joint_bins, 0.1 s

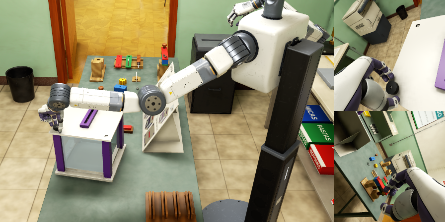R joints -20 64 43 127 91 -71 -43, 429 -380 424, 42 -10 -90, 52 84 15, 22, tips 15 28 124, 24 65 125, 6 66 125, -10 41 66, -21 39 59. L joints 39 49 26 42 46 -80 -59, 525 702 242, 0 -1 -100, -99 15 0, 40, tips 15 -19 125, 23 -74 126, 7 -74 126, -10 -41 66, -21 -39 59. Torso joints 862. Base. Camera -586 1365 1134, 54 -64 -54, -75 -66 5

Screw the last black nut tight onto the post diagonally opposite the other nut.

128 128 128 128 128 128 128 59 128 128 128 128 128 128 128 128 128 128 128 128 128 128 128 117 122 132 148 113 135 165 106 128 128 128 128 128 128 128 128 128 128 128 128 128 128 128 128 128 128 128
